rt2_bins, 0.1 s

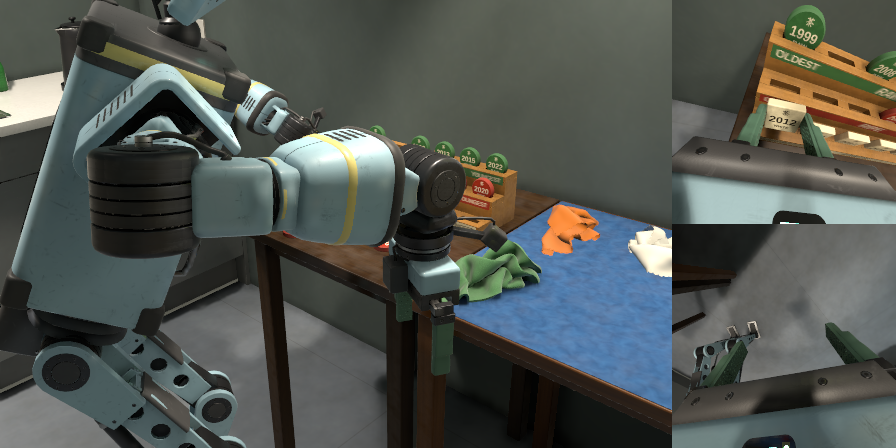R 336 -507 957, 0 0 -100, 0 -100 0, 110. L 515 436 846, 75 33 -58, 48 -87 12, 47. Base. Camera 63 -1168 1442, 22 88 -42, 96 -26 -4

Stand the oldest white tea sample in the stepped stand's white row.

0 128 128 128 128 128 128 0 129 129 126 128 128 128 172 128 128 128
